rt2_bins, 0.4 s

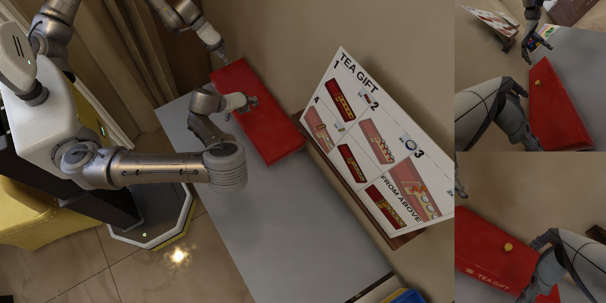R 621 -137 189, 17 -1 -98, 98 -9 17, 104, tips 9 -10 133, 26 112 135, 7 112 135, -11 44 71. L 672 138 201, 25 -9 -96, -24 96 -16, 73, tips 9 10 133, 17 -112 134, 7 -47 80, -11 -43 71. Base. Camera 342 -665 1169, 14 37 -92, 88 -48 -6

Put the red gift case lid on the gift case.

0 126 125 129 129 128 128 0 128 128 128 128 128 128 128 128 128 128 128 128 126 125 130 128 128 128 76 128 128 128 128 128 128 128 128 128 128 128 128 88 77 128
